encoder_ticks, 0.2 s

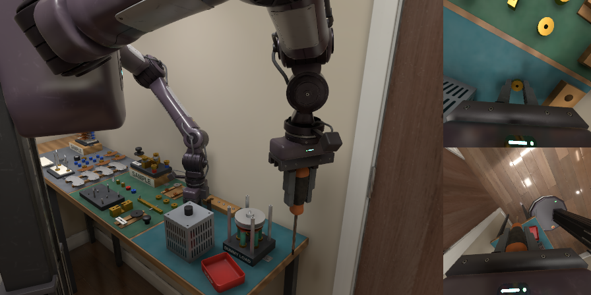R joints 115 53 -127 115 -69 7 -123, 431 -249 334, 0 0 -100, -100 -1 0, 29. L joints 52 46 -109 85 -40 -22 85, 349 250 13, 0 0 -100, 63 78 0, 24. Torso joints 944. Base. Camera 116 -721 647, 30 88 -36, 94 -33 -1
3361,2649,603,3352,1264,2128,653,29,2637,2569,813,3013,1587,1799,3009,24,944,0,0,2048

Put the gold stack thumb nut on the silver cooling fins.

3361,2650,604,3353,1264,2128,654,0,2648,2586,819,3043,1570,1791,3018,0,944,0,0,2048
